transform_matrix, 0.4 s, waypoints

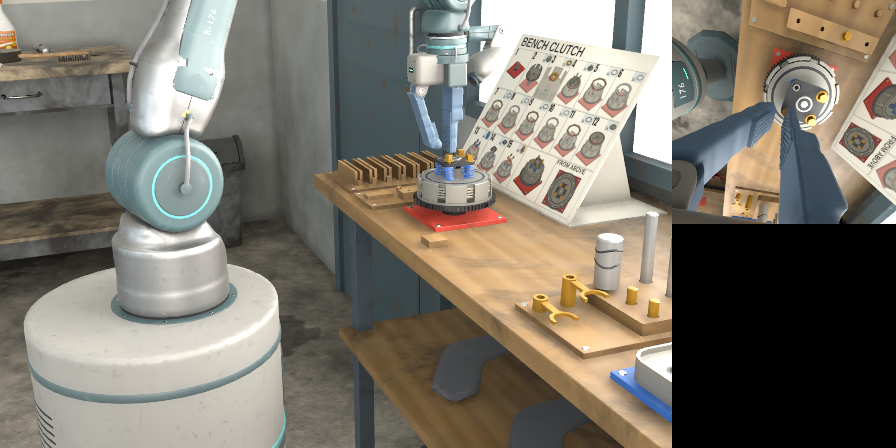R 519 34 124, 0 -2 -100, 98 -21 1, 13. Base. Camera -291 -1059 437, 46 83 -31, 87 -49 -3
matrix: 0.210 0.978 0.002 0.519 0.977 -0.210 -0.016 0.034 -0.015 0.005 -1.000 0.124; gripper: 0.013
base: 0.000 0.000 0.000

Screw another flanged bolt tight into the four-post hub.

matrix: -0.656 0.755 0.011 0.521 0.755 0.656 -0.008 0.030 -0.013 0.003 -1.000 0.124
base: 0.000 -0.001 0.000
